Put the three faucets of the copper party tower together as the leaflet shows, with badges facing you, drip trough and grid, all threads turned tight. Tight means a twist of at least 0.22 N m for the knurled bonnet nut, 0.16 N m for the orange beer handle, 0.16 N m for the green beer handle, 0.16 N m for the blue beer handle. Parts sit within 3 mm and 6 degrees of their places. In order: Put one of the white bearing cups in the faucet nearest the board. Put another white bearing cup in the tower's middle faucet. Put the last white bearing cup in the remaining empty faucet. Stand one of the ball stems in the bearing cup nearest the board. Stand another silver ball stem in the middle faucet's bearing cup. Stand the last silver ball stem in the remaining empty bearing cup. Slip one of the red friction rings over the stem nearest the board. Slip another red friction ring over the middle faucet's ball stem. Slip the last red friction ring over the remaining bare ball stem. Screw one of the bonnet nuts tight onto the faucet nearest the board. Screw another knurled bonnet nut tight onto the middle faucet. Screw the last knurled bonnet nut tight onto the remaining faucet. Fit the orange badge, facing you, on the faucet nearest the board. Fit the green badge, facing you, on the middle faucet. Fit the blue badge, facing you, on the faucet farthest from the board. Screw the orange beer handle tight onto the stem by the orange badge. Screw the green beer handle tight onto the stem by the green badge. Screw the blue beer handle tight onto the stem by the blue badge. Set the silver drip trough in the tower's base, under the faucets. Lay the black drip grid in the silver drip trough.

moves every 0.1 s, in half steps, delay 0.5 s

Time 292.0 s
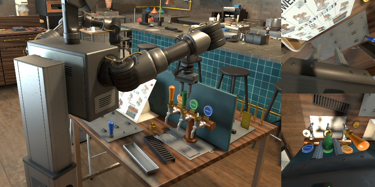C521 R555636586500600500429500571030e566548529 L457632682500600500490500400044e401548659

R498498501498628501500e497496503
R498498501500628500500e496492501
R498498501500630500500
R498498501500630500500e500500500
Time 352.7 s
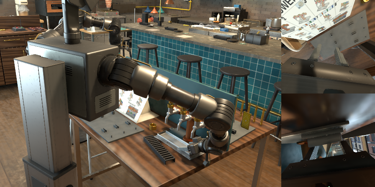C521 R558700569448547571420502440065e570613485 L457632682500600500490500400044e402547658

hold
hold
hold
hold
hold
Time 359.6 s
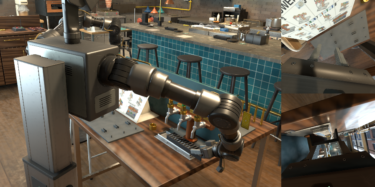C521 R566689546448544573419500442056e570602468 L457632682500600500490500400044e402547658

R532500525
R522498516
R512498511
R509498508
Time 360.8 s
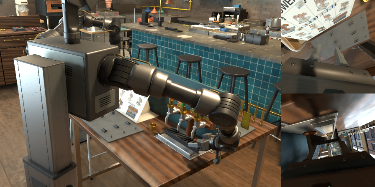C521 R566688558447544572420500441056e572604475 L457632682500600500490500400044e402547658

R471516546501500489500
R473518541501500489500
R480516530502500493500
R487512517
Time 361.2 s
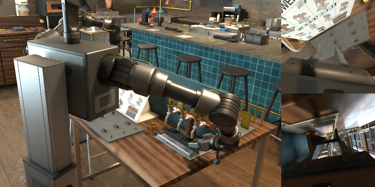C521 R567688558447544572420501441056e572604475 L457632682500600500490500400044e402547658

R491510511
R491508511
R492508507497498499500
R494510502497498499500
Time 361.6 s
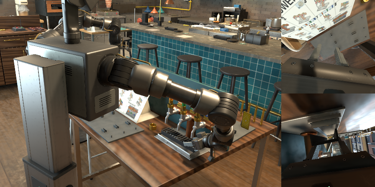C521 R561692566450548572420506441056e572605479 L457632682500600500490500400044e402547658

R492508496
R489506493
R494504494494500502500
R497506499495500504500
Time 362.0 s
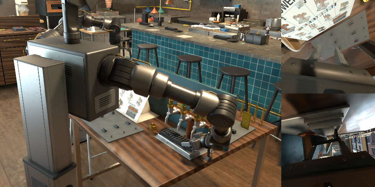C521 R559693569450547573420507441056e572608482 L457632681500600500490500400044e402547658

R503508501494500508500
R504512501494500508500
R506512500
R504510501499502503500
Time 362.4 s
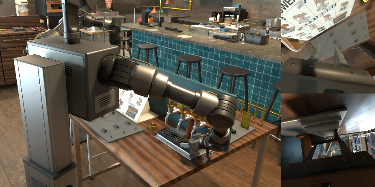C521 R558695568450548572420507440056e571608482 L457632682500600500490500400044e402547658

R504506501
hold
hold
hold
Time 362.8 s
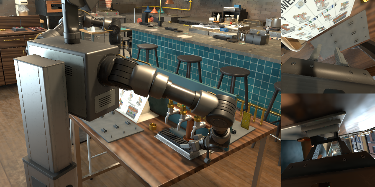C521 R559697568448548570420501440056e571609484 L457632682500600500490500400044e402547658

R500502500497500499520
hold
hold
hold
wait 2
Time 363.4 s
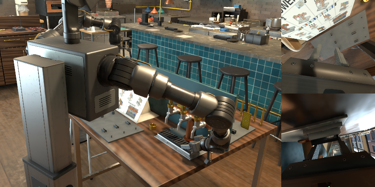C521 R559698568447547571420500440056e571611484 L457632682500600500490500400044e402547658

R504492494
R513482483
R523468467
R530456452
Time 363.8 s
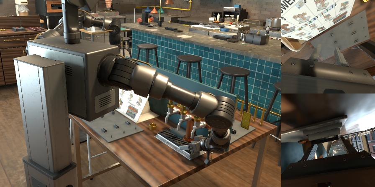C521 R559698568448548570420500440076e571611485 L457632682500600500490500400044e402547658

R537442435
R539432422
R534430413
R524436414
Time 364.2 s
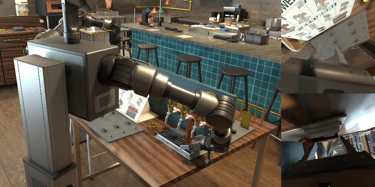C521 R560696567448548570420500441076e571609483 L457632682500600500490500400044e402547658

R514446422
R506458437
R502472457
R499486477
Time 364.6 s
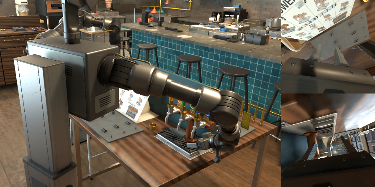C521 R567686555448548570419500441076e572600472 L457632682500600500490500400044e402547658

R495496491
R497500499
hold
hold
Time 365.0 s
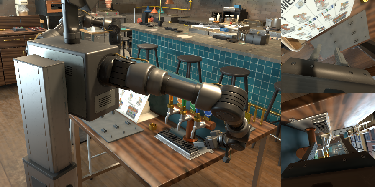C521 R571675539448548570419500441076e569590459 L457632681500600500490500400044e402547658

hold
hold
hold
hold
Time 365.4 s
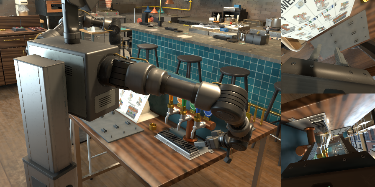C521 R570673536448548570420500441076e568589456 L457632682500600500490500400044e402547658

hold
hold
hold
hold
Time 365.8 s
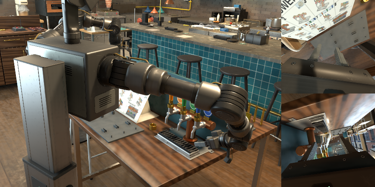C521 R571673536448548570420500440076e568589456 L457632682500600500490500400044e402547658

hold
hold
hold
hold
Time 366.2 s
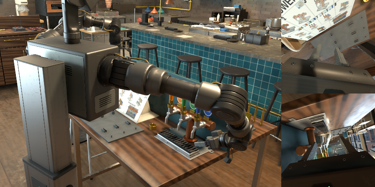C521 R571673536448548570420500440076e568589456 L457632682500600500490500400044e402547658

done
